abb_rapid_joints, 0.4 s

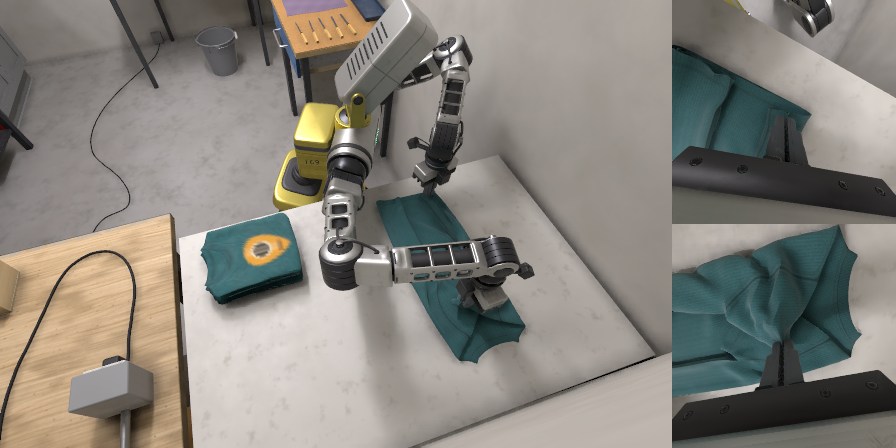R joints -15 112 24 94 -68 96 -17, 381 -450 59, -1 0 -100, 49 -87 0, 3. L joints 124 -7 -95 93 124 -80 46, 283 -119 37, 0 0 -100, 76 65 0, 2. Torso joints 147. Base. Camera 165 -817 856, -13 55 -83, 98 18 -3
T_ROB_R: MoveAbsJ [-15.1,112.4,23.6,93.9,-67.7,95.8,-17.2], vmax, fine, tool0;
T_ROB_R: g_MoveTo 3.5;
T_ROB_L: MoveAbsJ [124.2,-7.1,-95.2,92.9,124.0,-80.4,45.6], vmax, fine, tool0;
T_ROB_L: g_MoveTo 2.2;
Set_torso [147.0];
Set_base [0.0,0.0,0.0];

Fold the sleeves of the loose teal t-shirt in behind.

T_ROB_R: MoveAbsJ [-13.4,110.5,22.4,94.5,-69.3,96.5,-17.6], vmax, fine, tool0;
T_ROB_R: g_MoveTo 3.6;
T_ROB_L: MoveAbsJ [123.2,-4.6,-94.3,95.8,122.9,-81.3,40.5], vmax, fine, tool0;
T_ROB_L: g_MoveTo 2.6;
